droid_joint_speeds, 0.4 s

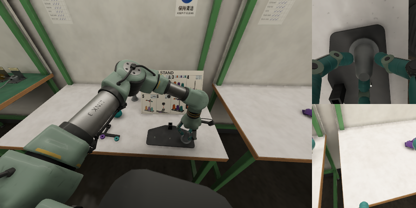R joints 53 108 -47 133 -146 40 -6, 461 -472 356, 94 -3 -34, -20 -86 -47, 142, tips 0 -82 147, 71 41 147, -71 41 147. L joints 99 0 -118 80 126 -76 125, 503 -49 67, 0 0 -100, -87 -49 0, 36, tips 0 26 147, 22 -13 146, -23 -13 146. Torso joints 308. Base. Head 15 40. Camera 107 19 592, 73 20 -65, 26 -97 0

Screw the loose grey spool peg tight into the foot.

[0.00, 0.00, 0.00, 0.00, 0.00, 0.00, 0.00, 0.00, 0.000, 0.000, 0.000, 0.000, 0.000, 0.000, 0.000, 0.000, 0.000, 0.00, 0.00, 0.00, 0.00, 0.00, 0.00, 0.01, 0.76, 0.000, -0.008, 0.002, -0.003, 0.002, 0.000, 0.005, 0.003, 0.000, 0.000, 0.000, 0.000, 0.000, 0.00, 0.00]
